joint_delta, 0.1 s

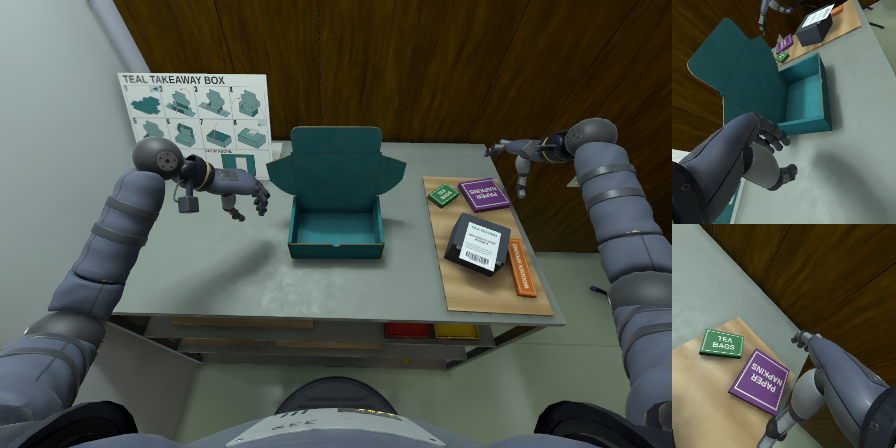R joints 43 42 -18 64 54 -66 -17, 658 -447 919, 0 0 -100, 98 19 0, 96, tips 15 -34 108, 21 126 110, 4 127 111, -13 127 108, -29 118 92. L joints 29 34 -19 102 65 -86 -33, 520 200 933, 0 0 -100, -47 88 0, 30, tips 15 -24 124, 21 -69 126, 4 -69 125, -12 -69 121, -27 -71 109. Torso joints 735. Base. Head 0 54. Camera 123 0 1437, 59 0 -81, 0 -100 0

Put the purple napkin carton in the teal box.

R500484496464498526479500t500507506i500495504m500495504r500495504l500499501 L500500500499500500500501t500500500i500499500m500500500r500500500l500501500
